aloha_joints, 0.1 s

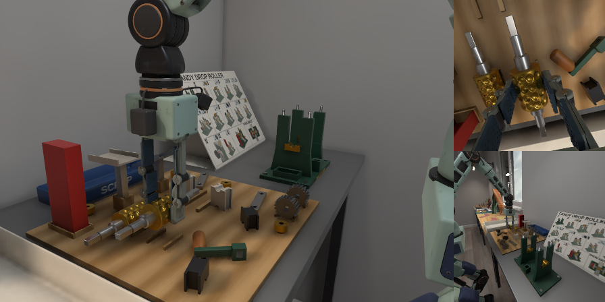R joints -32 32 -14 107 11 43 103, 473 173 75, 0 0 -100, -100 0 0, 43. Torso joints 326. Base. Camera 150 548 312, 47 -84 -28, -87 -49 3
[-0.564, 0.553, -0.243, 1.865, 0.190, 0.745, 1.789, 0.31, 0.326, 0.000, 0.000, 0.000]

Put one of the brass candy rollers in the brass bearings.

[-0.563, 0.544, -0.245, 1.865, 0.189, 0.753, 1.789, 0.23, 0.327, 0.000, 0.000, 0.000]
